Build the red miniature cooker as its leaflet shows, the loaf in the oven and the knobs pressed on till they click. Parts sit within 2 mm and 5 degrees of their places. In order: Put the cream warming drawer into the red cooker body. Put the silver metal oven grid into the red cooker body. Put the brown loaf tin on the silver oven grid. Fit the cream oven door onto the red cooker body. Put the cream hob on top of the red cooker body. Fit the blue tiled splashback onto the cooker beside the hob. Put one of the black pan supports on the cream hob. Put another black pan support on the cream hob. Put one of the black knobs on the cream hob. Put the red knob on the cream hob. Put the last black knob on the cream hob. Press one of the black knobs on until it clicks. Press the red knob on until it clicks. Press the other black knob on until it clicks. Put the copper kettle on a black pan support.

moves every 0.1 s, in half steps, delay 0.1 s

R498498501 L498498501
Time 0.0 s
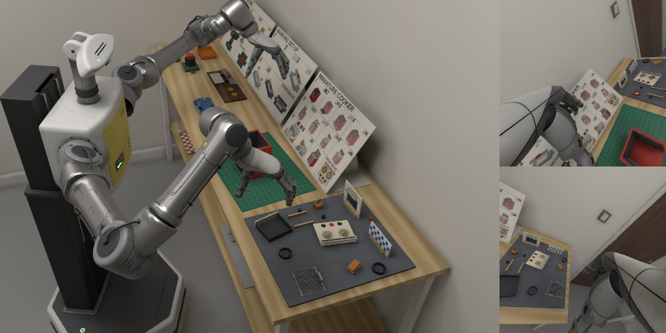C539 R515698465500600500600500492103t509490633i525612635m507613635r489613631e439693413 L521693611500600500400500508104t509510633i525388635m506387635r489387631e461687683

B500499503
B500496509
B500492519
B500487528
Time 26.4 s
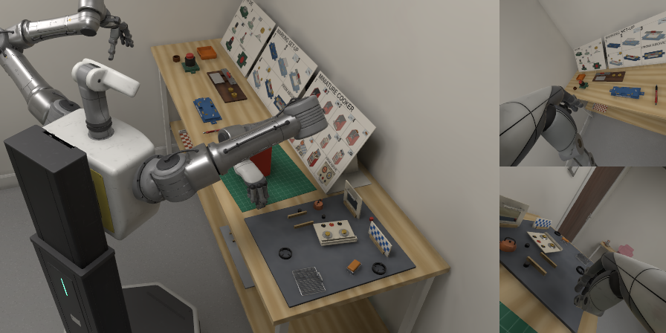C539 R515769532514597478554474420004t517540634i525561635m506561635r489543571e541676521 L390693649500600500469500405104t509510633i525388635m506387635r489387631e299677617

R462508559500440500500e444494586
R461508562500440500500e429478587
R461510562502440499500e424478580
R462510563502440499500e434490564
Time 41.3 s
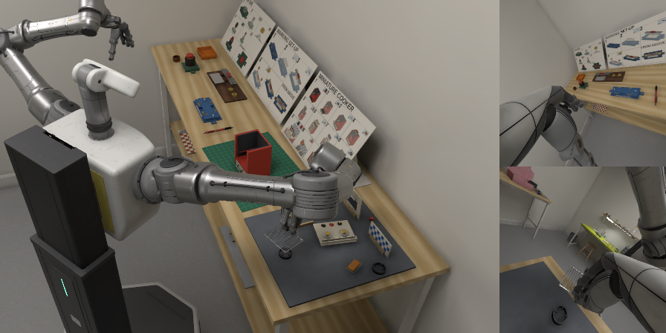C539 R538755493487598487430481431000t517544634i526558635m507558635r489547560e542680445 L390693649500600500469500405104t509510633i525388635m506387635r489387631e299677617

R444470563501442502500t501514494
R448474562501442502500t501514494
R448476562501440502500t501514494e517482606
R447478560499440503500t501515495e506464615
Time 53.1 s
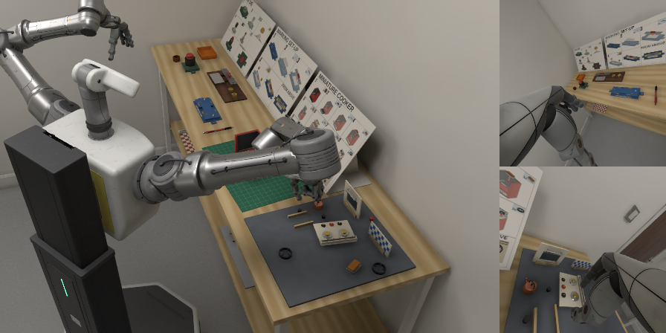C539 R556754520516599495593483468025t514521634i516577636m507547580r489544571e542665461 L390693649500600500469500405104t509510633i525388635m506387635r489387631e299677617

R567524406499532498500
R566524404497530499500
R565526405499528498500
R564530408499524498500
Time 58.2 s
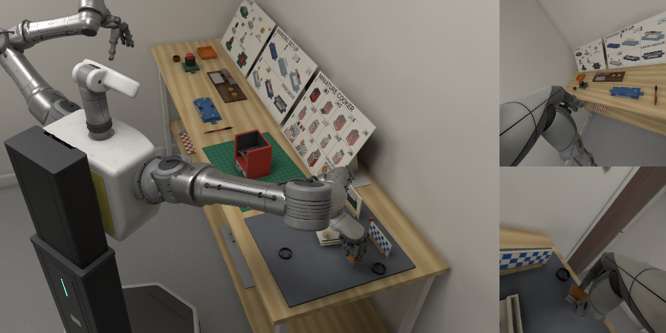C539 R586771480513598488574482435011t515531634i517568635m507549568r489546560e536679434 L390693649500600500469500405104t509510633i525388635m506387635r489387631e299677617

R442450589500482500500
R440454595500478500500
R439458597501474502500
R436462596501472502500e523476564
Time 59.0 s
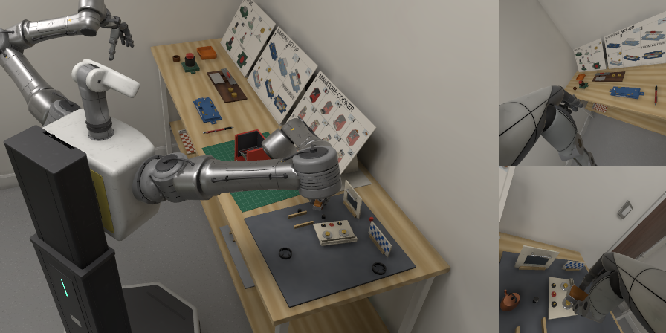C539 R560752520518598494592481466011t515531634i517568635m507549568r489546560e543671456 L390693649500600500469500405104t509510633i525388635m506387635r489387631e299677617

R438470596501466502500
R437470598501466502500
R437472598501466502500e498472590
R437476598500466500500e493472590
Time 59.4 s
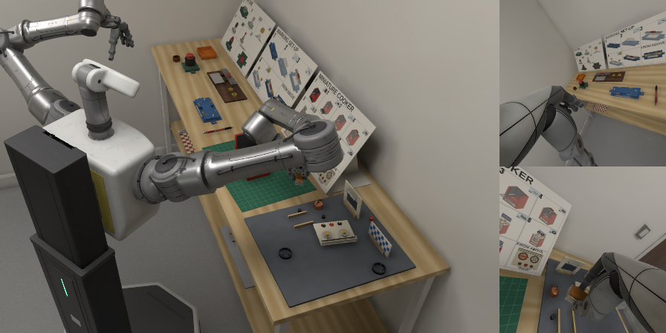C539 R546746542518598498598482490011t515531634i517568635m507549568r489546560e545666474 L390693649500600500469500405104t509510633i525388635m506387635r489387631e299677617

R437478598502466499500e489478590
R437480598503468501500e485484588
R436482601501472502500e483486591
R436486601501472502500e478490591
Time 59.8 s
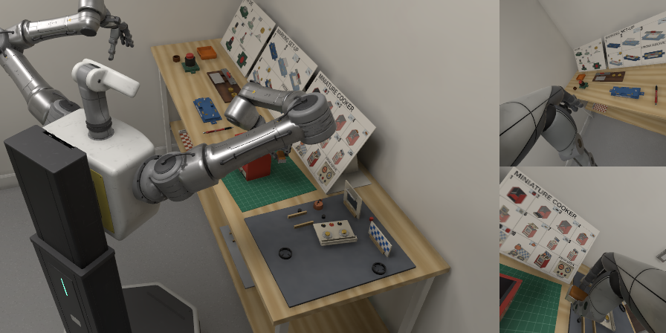C539 R532741564519598502597481514011t515531634i517568635m507549568r489546560e542660495 L390693649500600500469500405104t509510633i525388635m506387635r489387631e299677617

R436494601503474501500e474496591
R439500597503478501500e472502592
R446512585503482501500t502511497r500501500
R458524568503488501500
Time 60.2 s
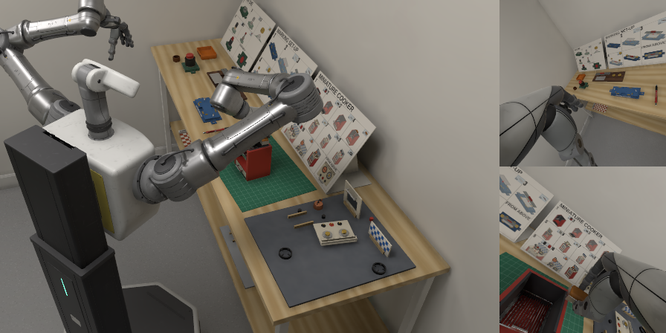C539 R518740587518598505593482532011t515531634i517568635m507549568r489546560e536659515 L390693649500600500469500405104t509510633i525388635m506387635r489387631e299677617

R475530539503492501500
R490526516
R499516503501498502500
hold
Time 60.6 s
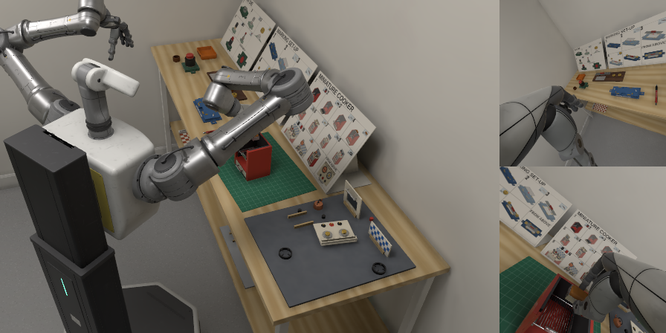C539 R511745597517598507591482538011t515531634i517568635m507549568r489547560e533663527 L390693650500600500469500405104t509510633i525388635m506387635r489387631e299677617

hold
R501498497502500499500
hold
hold
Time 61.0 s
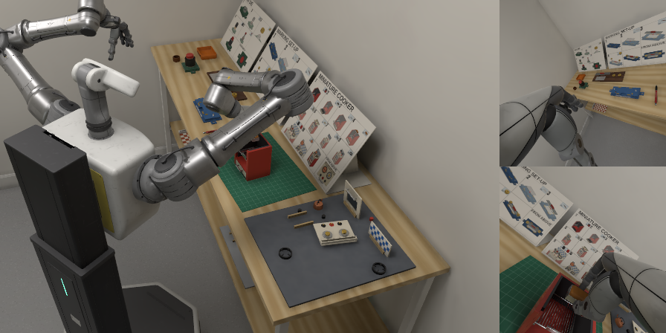C539 R511746597517598507591482538011t515531634i517568635m507549568r489547560e533663527 L390693649500600500469500405104t509510633i525388635m506387635r489387631e299677617

hold
R502500495
R502504495
R501506497
R499516498
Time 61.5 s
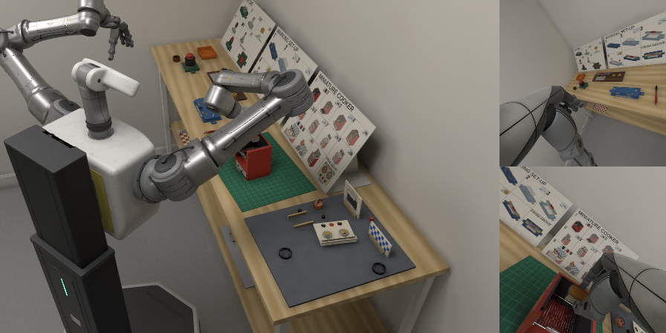C539 R511747597517598507591482538011t515531634i517568635m507549568r489547560e533663527 L390693649500600500469500405104t509510633i525388635m506387635r489387631e299677617

R501528497
R501534497
R501536497
R501536497
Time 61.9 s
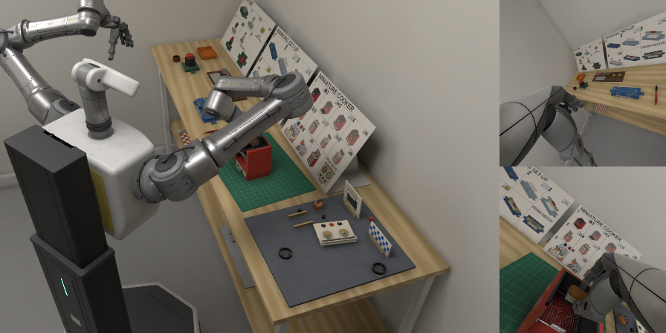C539 R511752597517598507591482538011t515531634i517568635m507549568r489547560e533667529 L390693649500600500469500405104t509510633i525388635m506387635r489387631e299677617

R501536497
R501532497
R499528498
R498520496
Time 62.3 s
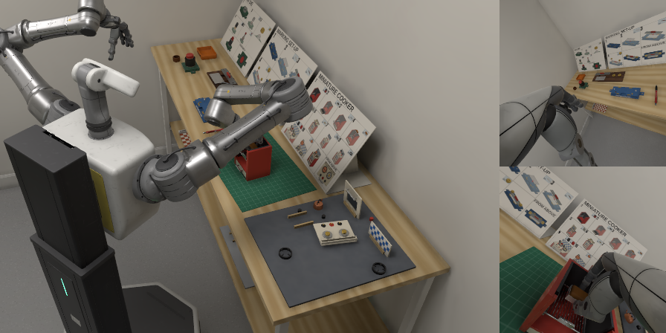C539 R512760597517598507591482538011t515531634i517568635m507549568r489547560e534672532 L390693649500600500469500405104t509510633i525388635m506387635r489387631e299677617

R501514497
R501510497
R501508497
R501504497
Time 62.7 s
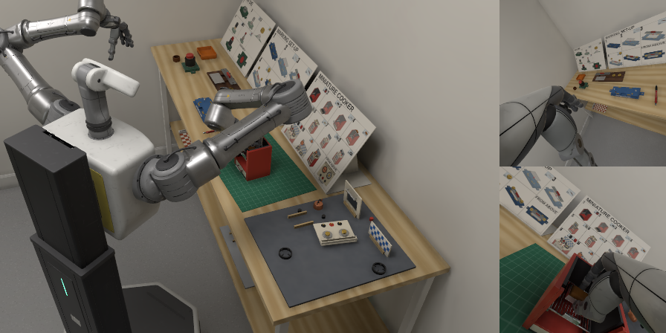C539 R512764597517598507591482538011t515531634i517568635m507549568r489547560e534674533 L390693649500600500469500405104t509510633i525388635m506387635r489387631e299677617

hold
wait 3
R500500496
Rt503511498i500491498
hold
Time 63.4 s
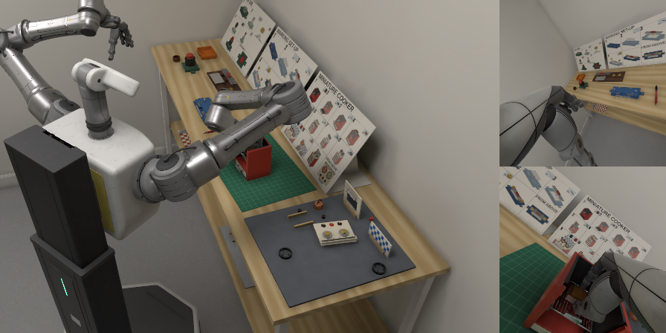C539 R512765597517598507591482538011t515531634i517568635m507549568r489547560e534675534 L390693649500600500469500405104t509510633i525388635m506387635r489387631e299677617

hold
Rt503509497
hold
hold
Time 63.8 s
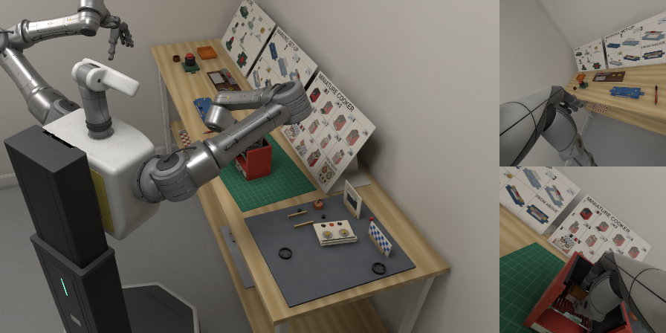C539 R512765597517598507591482538010t516532634i516569636m507549568r489547560e534675534 L390693649500600500469500405104t509510633i525388635m506387635r489387631e299677617

R501496497
R500496496500498500500
R500496496500494500500
R500498496500494500500
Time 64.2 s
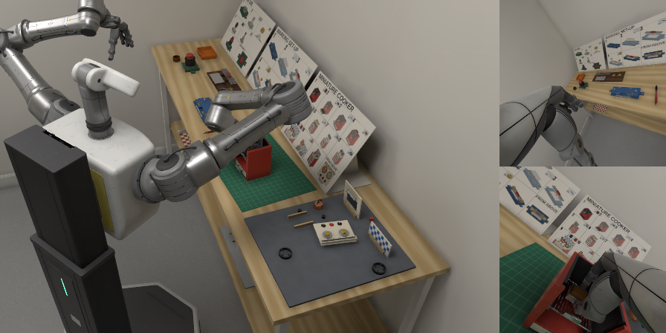C539 R512765597517598507590482539010t516532633i516569636m507549568r489547560e534675533 L390693649500600500469500405104t509510633i525388635m506387635r489387631e299677617

R500500496
hold
R499500498
hold
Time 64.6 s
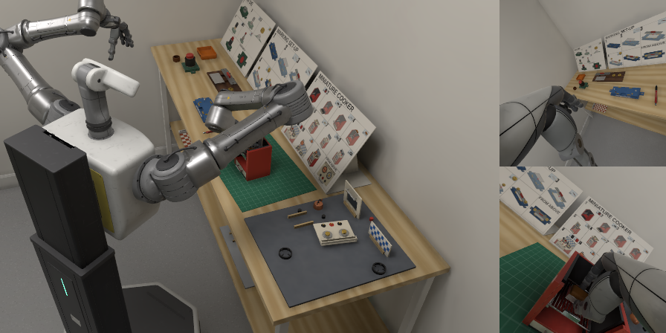C539 R512765597516598507589482541010t516532633i516569636m507549568r489547560e535674533 L390693649500600500469500405104t509510633i525388635m506387635r489387631e299677617

hold
hold
Rt501505499i501494499
Rt500501500i500499500
Rt500499500i500501500
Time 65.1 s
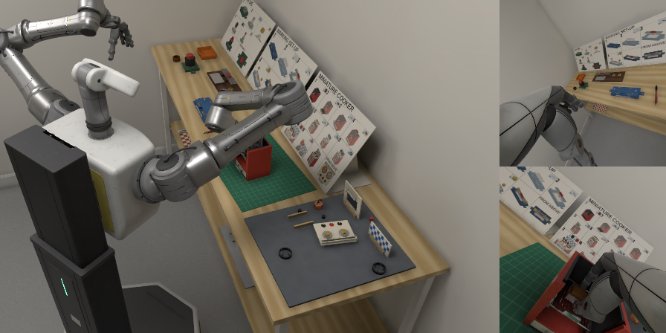C539 R511765597516598507589482541011t516532634i516569636m507549568r489547560e535675533 L390693649500600500469500405104t509510633i525388635m506387635r489387631e299677617

hold
Rt500499500i500501500
Rt500499500i500501500
Rt500498500i500502500
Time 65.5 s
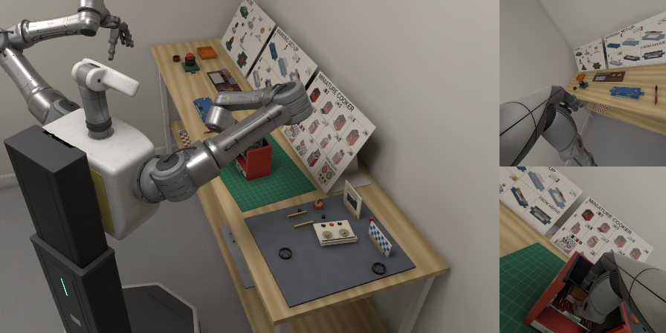C539 R511765597516598507589482541013t515530634i516571636m507549568r489547560e535675533 L390693649500600500469500405104t509510633i525388635m506387635r489387631e299677617

hold
Ri500502499m500500502r500498504
Rm500498507r500497507
R501494497t500501500m499499509r500497507
R501484497m500498506r500499506
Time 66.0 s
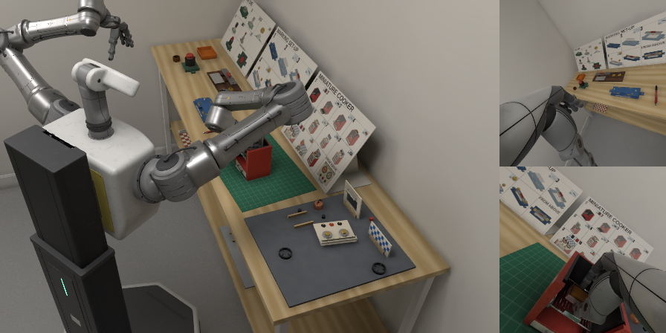C539 R511765597516598507589482541015t515528634i516573635m507547572r489544565e535675533 L390693649500600500469500405104t509510633i525388635m506387635r489387631e299677617

R500476496i500499500m500499504r500500504
R500470496m500500502
R499466498t500499500i500499500m500500502
R499460498m500501502r500500501
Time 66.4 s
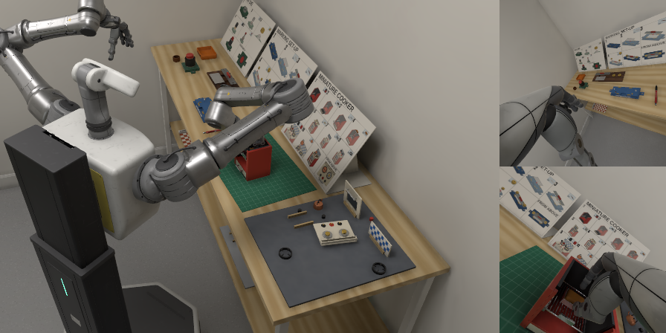C539 R511760596517598508589482541014t515529634i516573635m507546577r489544570e535672531 L390693649500600500469500405104t509510633i525388635m506387635r489387631e299677617

R501458497
R501454497m499501502
R501458497e495472485
R501466497
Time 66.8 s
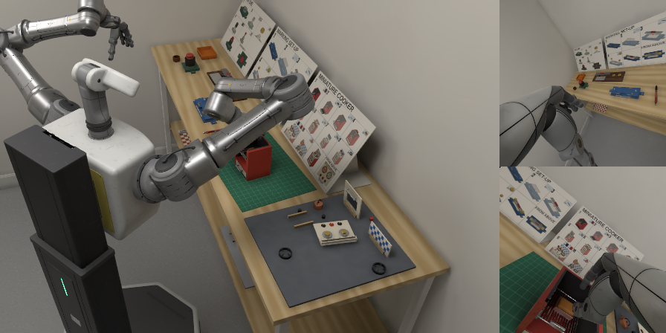C539 R512751597516598508589482541015t515528634i516573635m507547579r489544571e534667528 L390693649500600500469500405104t509510633i525388635m506387635r489387631e299677617

R501478497
R501488497
hold
hold
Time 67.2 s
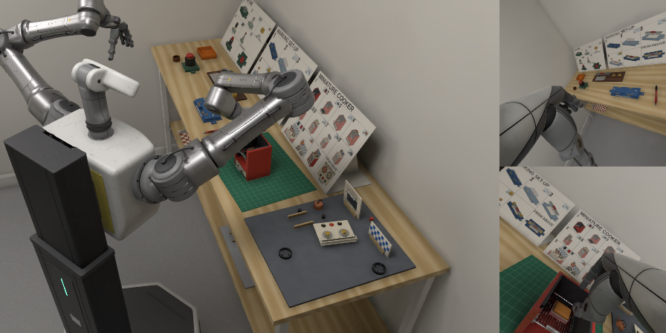C539 R512747597516598508589482541015t515528634i516573635m506547580r489544571e533663526 L390693649500600500469500405104t509510633i525388635m506387635r489387631e299677617

hold
Rt499496502i500506502m500500505
Rt497485503i500519503m499504523
Rt495472501i506531501m499528546
Rt495468498i506529498m499554548
Rt496476496i505520496m501558530
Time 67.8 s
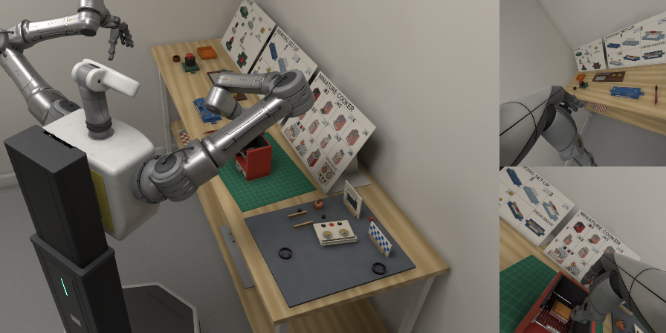C539 R512747596516598507589482541041t512514637i518592638m505551605r489544571e533663526 L390693649500600500469500405104t509510633i525388635m506387635r489387631e299677617

Ri505510498m501537509
Rm501518501
Rm501507500
Rt500499500
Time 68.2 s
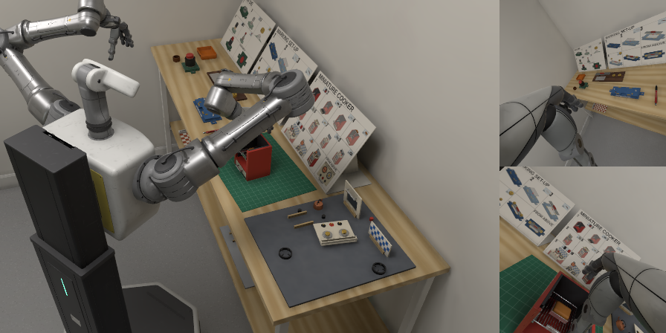C539 R512747596516598507589482541103t509491633i525612635m506609635r489544571e533663526 L390693649500600500469500405104t509510633i525388635m506387635r489387631e299677617

R503496496t501505501i500496501m500498500
R513484489t501509501i500492501m500493500
R529472477t502511501i500490501m500490500
R553472458501500502500t502510500i500490500m500489500
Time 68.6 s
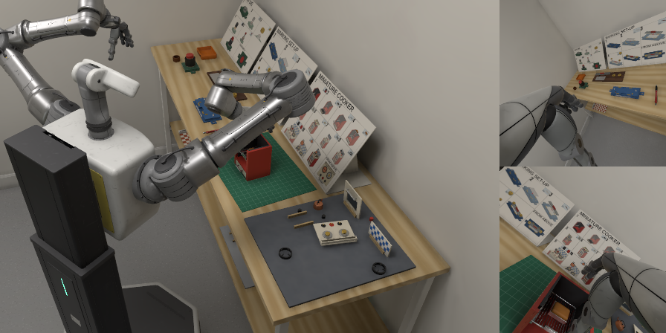C539 R513746596517598507589482541097t509495634i526608636m507609636r489544571e534662524 L390693650500600500469500405104t509510633i525388635m506387635r489387631e299677617

R575478445499500503500t502510500i500490500m500489500
R589484436499502503500t502510500i500490500m500489500
R594490433499504503500t502511500i500490500m500489500
R596496432499502503500t502511500i500490500m500489500e522512391
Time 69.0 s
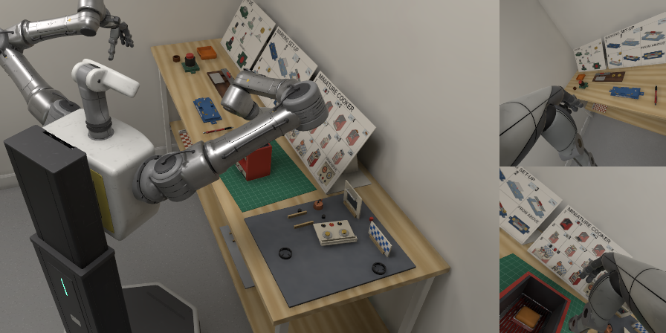C539 R528741585515599507590483541071t512508634i526595636m507595635r489544571e541661504 L390693649500600500469500405104t509510633i525388635m506387635r489387631e299677617

R595500431499502503500t502510500i500490500m500489500e514514393
R593502431500504504500t501509500i500490500m500489500e509520397
R594506433498504505500t501509500i500489499m500489499e505522406
R594508433497504504500t501509500i500489499m500489499e500522415
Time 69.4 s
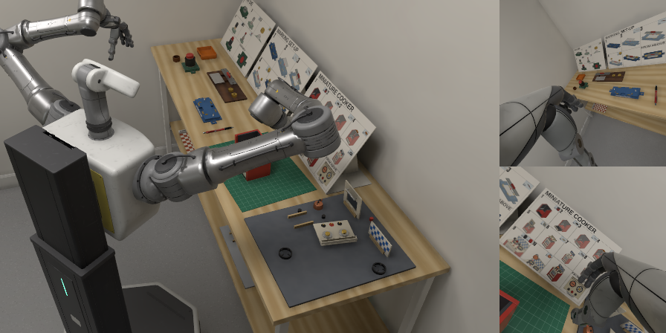C539 R549741571512599506591486539045t514520634i526582636m507581636r489544571e545665479 L390693649500600500469500405104t509510633i525388635m506387635r489387631e299677617

R596510432499504503500t501509500i500494500m500495500e495522422
R594512433499502503500t500503500i500496500m500496500
R592516434499502503500t500503500i500497500m500498500
R591520435
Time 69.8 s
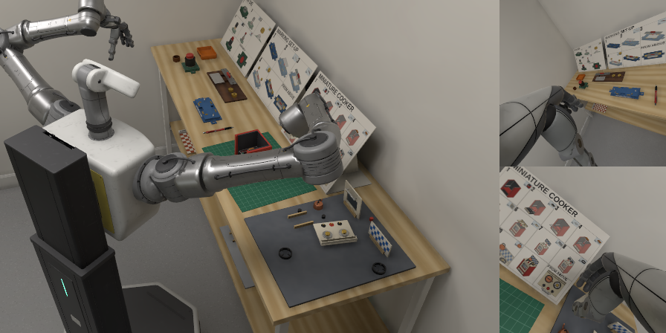C539 R570743557509599504592490538026t515530634i526573636m507572635r489544571e544670461 L390693649500600500469500405104t509510633i525388635m506387635r489387631e299677617

R588524439500502500500t500507498i499496499m500497499r500500498
R573528448500502500500t500499500i500501500m500501500r500500501
R556530461500502500500t500503499i500499500m500499500r500500499
R535526476500502500500t500498501i500501501m500501501r500500501
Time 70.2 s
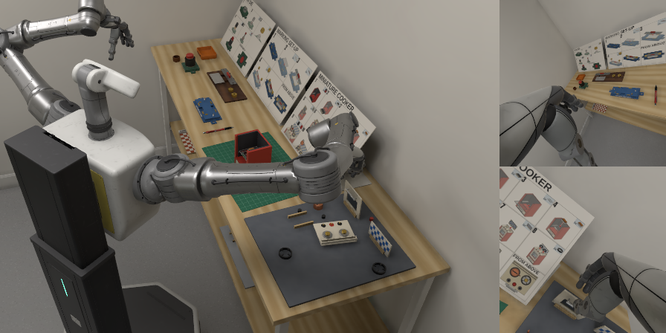C539 R589749544508600503593492537019t516534633i525569635m507569634r489544570e543674452 L390693649500600500469500405104t509510633i525388635m506387635r489387631e299677617

R514520488t500502500i500499500m500499500
R503510496t500506499i500497499m500497499r500500498
Rt500499500i501500500m500500501r500500501
Ri500501501m500501501r500500501
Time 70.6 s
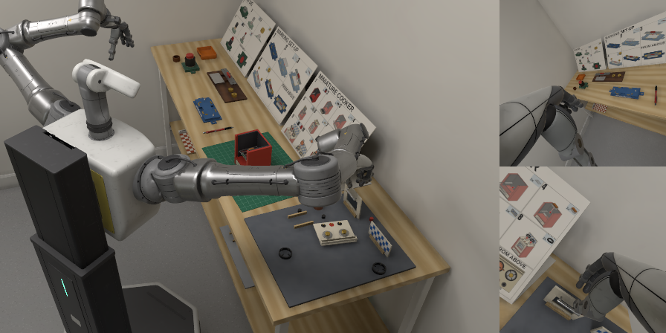C539 R595754541507600503593492536018t516534634i525569635m507569635r489544571e543676451 L390693649500600500469500405104t509510633i525388635m506387635r489387631e299677617

Rt499496501i500502501
R499498498
hold
R498498501
hold
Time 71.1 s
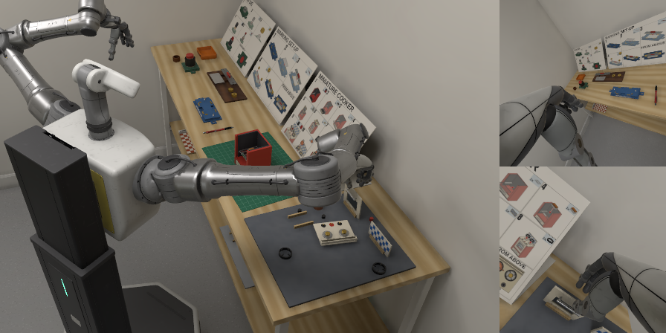C539 R595754541508600503593492536022t515532634i526570636m507570636r489544571e543676451 L390693649500600500469500405104t509510633i525388635m506387635r489387631e299677617

hold
R497500499
R499510498
R498520496e504498512
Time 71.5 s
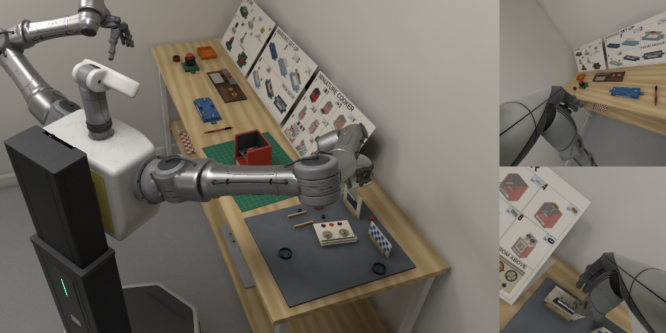C539 R595754541508600503593492536022t515532634i526570636m507570636r489544571e543676451 L390693649500600500469500405104t509510633i525388635m506387635r489387631e299677617

R499524498502500499500
R499520498
R499518498
R500514500
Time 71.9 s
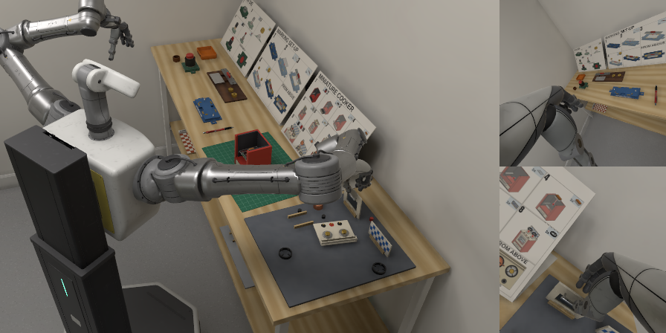C539 R595760541508600504593491536022t515532634i526570636m507570636r489544571e544676453 L390693649500600500469500405104t509510633i525388635m506387635r489387631e299677617

hold
R499500498
Rt500502500i500497500m500497500
Rt501505500i500494500m500494500
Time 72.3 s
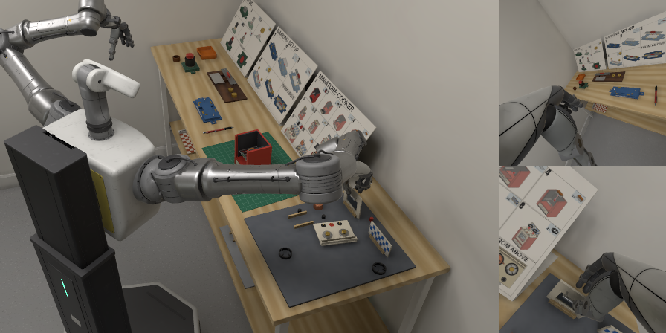C539 R595761541508600504593491536022t515532634i526570636m507570636r489544571e544677453 L390693649500600500469500405104t509510633i525388635m506387635r489387631e299677617

Rt501505500i500494500
Rt501505500i500493499m500494499
Rt501504500i500493499m500494499
Rt501504500i500494500m500495500
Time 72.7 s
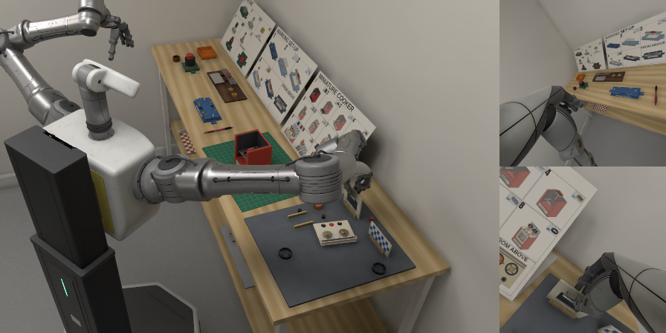C539 R595761541508600504593491536009t516537634i526562635m507563635r489544571e544677453 L390693649500600500469500405104t509510633i525388635m506387635r489387631e299677617

Rt500502500i500495500m500495500
Rt500500499i500501500m500495500
Rt501506498i499498499m500499499
Rt501513496i499496498m500498498r500500497
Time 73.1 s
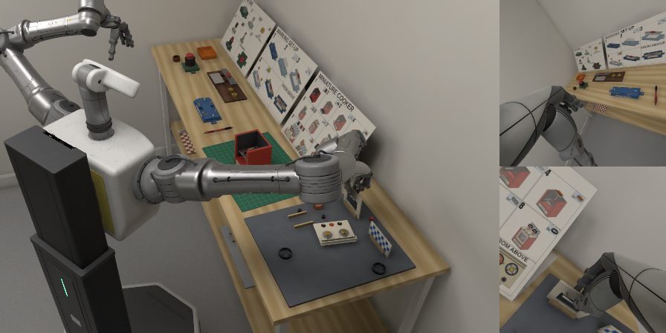C539 R595761541508600504593491536005t516536635i526559636m507558636r489544571e544677453 L390693649500600500469500405104t509510633i525388635m506387635r489387631e299677617

R497496499t501510498
R497486499t500508498i499495499m500496498r500500497
R496474497t500508498i498494498m499495497r500500497
R495468498t500509497i498493498m499494497r500500497
